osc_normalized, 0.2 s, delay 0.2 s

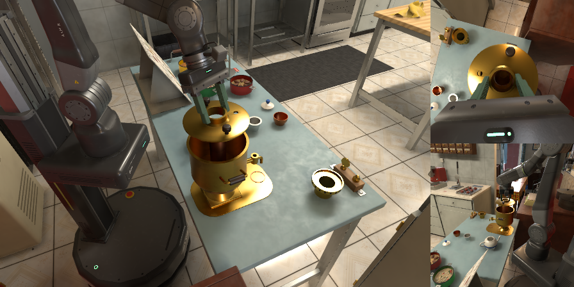R 470 -86 318, 28 -22 -93, -61 -79 0, 57. Camera 567 -629 722, -14 72 -68, 99 15 -4

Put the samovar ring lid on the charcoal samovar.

[0.005, 0.000, -0.091, 0.000, 0.000, 0.000, 0.18]
